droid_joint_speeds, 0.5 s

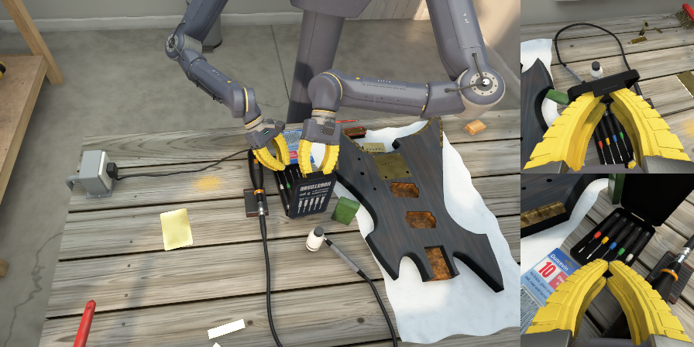R joints 30 30 -57 106 -148 57 -23, 536 -3 34, 34 67 -67, 89 -45 0, 0. L joints 69 27 -94 113 52 -109 -38, 645 94 167, 77 9 -64, 23 -96 14, 6. Camera 1156 57 903, -55 -12 -83, -27 96 4

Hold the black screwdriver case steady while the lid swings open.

[0.00, 0.00, 0.00, 0.00, 0.00, 0.00, 0.00, 1.00, 0.04, 0.04, 0.01, -0.11, -0.04, 0.20, -0.16, 0.94]
